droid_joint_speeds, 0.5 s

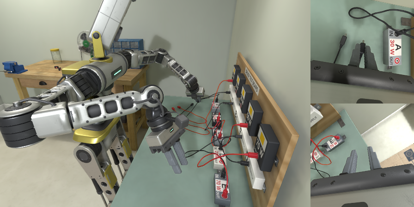R joints 123 77 -117 117 74 -78 62, 453 -380 1083, 44 -17 -88, -36 -93 0, 27. L joints 82 61 -106 98 -131 79 128, 481 430 909, 25 51 -83, 96 -22 15, 12. Torso joints 465. Base. Camera 491 -785 1474, -22 87 -44, 97 24 -3

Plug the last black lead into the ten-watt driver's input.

[0.00, 0.00, 0.00, 0.00, 0.00, 0.00, 0.00, 0.76, 0.07, 0.21, 0.25, 0.11, 0.26, -0.09, 0.32, 1.00, 0.000, 0.000, 0.000, 0.000]
